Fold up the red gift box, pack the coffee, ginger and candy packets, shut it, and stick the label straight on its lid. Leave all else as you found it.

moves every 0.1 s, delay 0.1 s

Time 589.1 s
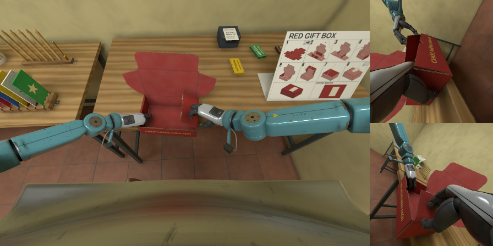C562 R513630322467592521425461554034t515522624i522572625m504571625e609559287 L454652336511583555403520489004t512462623i521445623m505441625e386577263 E499562

hold
R499501500
hold
R498502505502496498500i500500501
R497505512508487494500
R497509518511481490500
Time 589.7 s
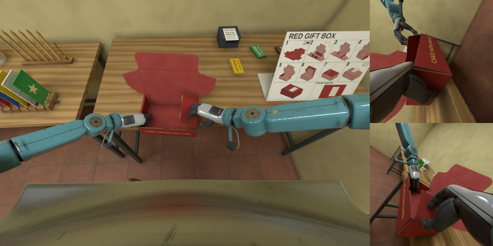C562 R513630324468592522419462545034t515522624i521571626m504571625e607557289 L454652336511583555403520489004t512462623i521445623m505441625e386577263 E499562

R497511520512482487500
R497513521511487486500
R496516520509493484500
R498514517507498487500
R499507510504500493500
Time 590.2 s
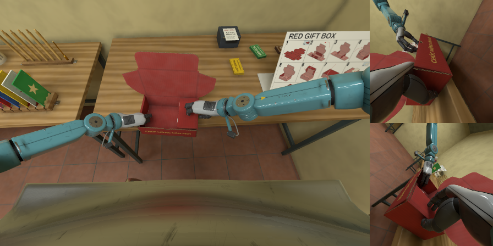C562 R512636334484593532405476521035t515522624i521573626m504571625e595550300 L454652336511583555403520488004t512462623i521445623m505441625e386577263 E499562

Ri499499499
Ri499498499
hold
Ri500496499
R500502500500501498500t500502500i500499499m500498500
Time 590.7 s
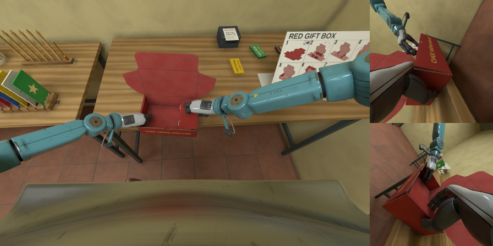C562 R512637335487593535405479521035t515522624i521573625m504571625e594550301 L454652336511583554403520488004t512462623i521445623m505441625e386577263 E499562

R499508501500501493500t500504500i500499500m500495500
R499514502501501487500i501500500
R500517503503501485500t500503500i500501500m500501500
R501518503504501486500t501504499i500497499m500499500e471496510
R503518503506501490500t501504499m500499500
